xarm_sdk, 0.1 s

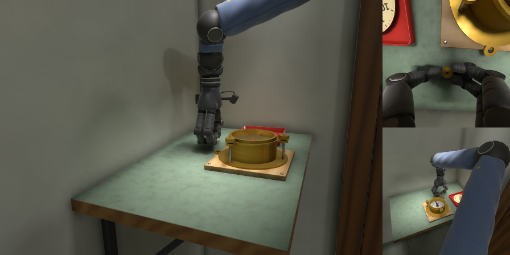R 849 34 17, 0 0 -100, -72 70 0, 15, tips 0 -21 159, 15 18 160, -15 17 159. Base. Camera 41 374 279, 92 -31 -23, -33 -94 -3
arm.set_servo_cartesian([849.1, 33.9, 17.5, 179.9, 0.0, -134.2])
arm.set_gripper_position(86)
arm.move_thumb(0.0, -20.5, 158.5)
arm.move_index(15.2, 17.5, 160.1)
arm.move_middle(-15.2, 17.1, 159.5)
base.move(0.0, 0.0, 0.0)

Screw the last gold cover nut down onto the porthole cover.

arm.set_servo_cartesian([849.0, 33.3, 23.2, 179.9, 0.0, -134.2])
arm.set_gripper_position(4)
arm.move_thumb(0.0, -17.4, 157.2)
arm.move_index(15.2, 14.8, 158.7)
arm.move_middle(-15.2, 16.0, 158.5)
base.move(0.0, -0.1, 0.0)
